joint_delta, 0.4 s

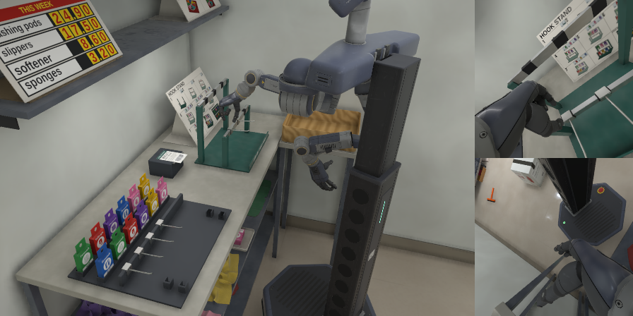R joints -18 -16 -14 90 -15 -109 -73, 147 -229 -22, -10 -90 -43, -49 42 -76, 96, tips 15 -12 123, 21 106 124, 4 106 125, -13 107 122, -28 104 102. L joints -74 70 83 85 -79 -58 17, 545 28 212, 1 0 -100, -92 -39 -1, 18, tips 15 -24 124, 15 -70 125, 6 -43 74, -10 -40 66, -21 -39 59. Torso joints 672. Base. Camera -536 1167 944, 58 -64 -51, -74 -68 1

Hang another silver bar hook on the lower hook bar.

R500500500501500499500500 L505488548694650483271499t500500500i501500500m500500499r500500500l500500500 B500500500
